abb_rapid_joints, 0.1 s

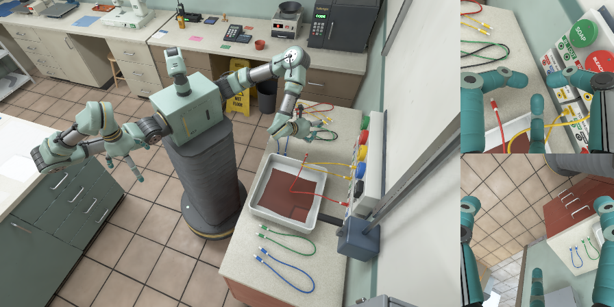R joints 167 69 -110 123 -107 159 118, 218 -346 440, 0 0 -100, 57 82 0, 142, tips 0 -82 147, 71 41 147, -71 41 147. L joints 130 29 -144 121 126 -133 -4, 469 399 287, 20 88 -44, 52 28 81, 26, tips 0 21 132, 18 -11 133, -18 -10 132. Torso joints 433. Base. Camera 870 -338 1132, -52 33 -79, 62 78 -8
T_ROB_R: MoveAbsJ [166.6,68.6,-110.5,122.7,-106.8,159.1,117.6], vmax, fine, tool0;
T_ROB_R: g_MoveTo 142.1;
T_ROB_R: Set_thumb [0.0,-81.8,146.7];
T_ROB_R: Set_index [70.7,40.8,146.7];
T_ROB_R: Set_middle [-70.7,40.8,146.7];
T_ROB_L: MoveAbsJ [129.6,29.5,-143.8,120.6,125.6,-132.9,-4.2], vmax, fine, tool0;
T_ROB_L: g_MoveTo 25.7;
T_ROB_L: Set_thumb [0.0,20.9,132.4];
T_ROB_L: Set_index [17.8,-10.7,132.5];
T_ROB_L: Set_middle [-18.0,-10.3,132.2];
Set_torso [432.6];
Set_base [0.0,0.0,0.0];

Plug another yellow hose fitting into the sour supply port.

T_ROB_R: MoveAbsJ [166.4,68.7,-110.4,122.8,-106.8,159.0,117.7], vmax, fine, tool0;
T_ROB_L: MoveAbsJ [134.7,46.7,-143.4,128.8,116.5,-134.7,16.1], vmax, fine, tool0;
T_ROB_L: g_MoveTo 25.9;
T_ROB_L: Set_thumb [0.0,20.7,132.2];
T_ROB_L: Set_index [17.7,-10.7,132.6];
T_ROB_L: Set_middle [-17.9,-10.2,132.2];
Set_torso [433.6];
Set_base [-0.1,0.1,0.0];
